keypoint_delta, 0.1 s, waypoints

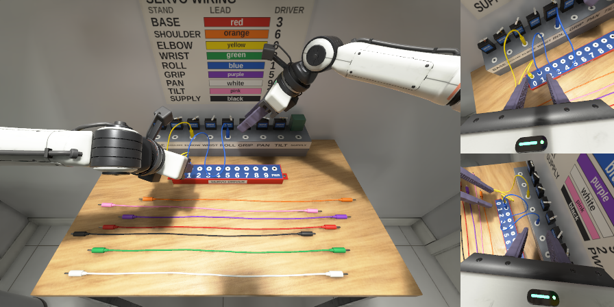R 48 343 466, -51 82 27, 43 -4 90, 48. L -141 406 352, 9 80 59, 95 11 -30, 49. Base. Head 0 46. Camera 1303, 0 72 70, 100 0 0

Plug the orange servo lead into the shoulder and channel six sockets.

R505480494528518489523515491 L499489507487518474493509487 B500500500 E501499
